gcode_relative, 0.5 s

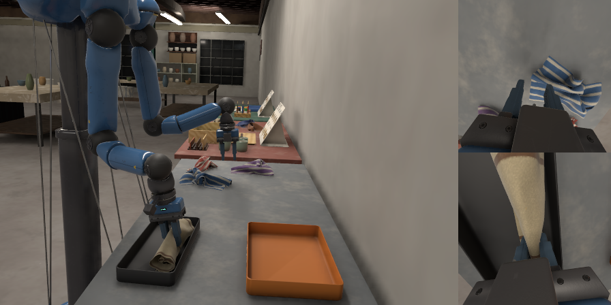R 323 -401 836, 19 -2 -98, 98 -6 20, 21. L 446 229 941, 8 0 -100, -100 0 -8, 39. Base. Camera 523 -1439 1342, -4 97 -22, 100 5 4

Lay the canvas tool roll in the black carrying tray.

T1 G91 G1 X-9.9 Y0.3 Z5.3 A0.3 B3.9 C0.0 S41.8
